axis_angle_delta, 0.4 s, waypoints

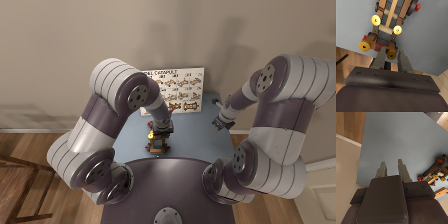R 315 -258 174, 0 0 -100, -58 82 0, 34. L 289 24 142, 0 0 -100, 18 -98 0, 35. Base. Head 0 57. Camera 11 -1 811, 54 0 -84, 0 -100 0

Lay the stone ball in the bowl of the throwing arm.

right position: 0.0 0.0 0.0
left position: -0.1 0.1 0.5; rotation: 0.31 -0.07 -0.95 0.1; gripper: 3.4
base: 0.0 0.0 0.0
